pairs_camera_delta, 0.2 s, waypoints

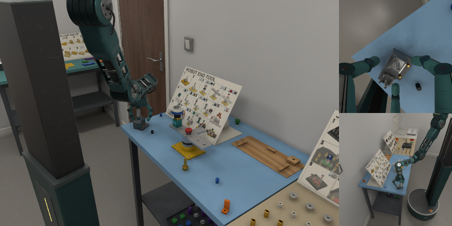R -156 40 1389, 1 90 44, 87 20 -44, 74, tips 0 -45 152, 39 22 152, -39 23 152. Base. Camera 1529, -2 -90 -44

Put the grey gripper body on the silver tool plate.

position x=+0 y=+5 z=+2 rotation rx=+0.0 ry=+0.0 rz=-0.2 grip=+1 thumb thumb_x=+0 thumb_y=-1 thumb_z=+0 index index_x=+1 index_y=+0 index_z=+0 middle middle_x=+0 middle_y=+0 middle_z=+0 | base forward=+0 left=+0 turn_left=+0.0
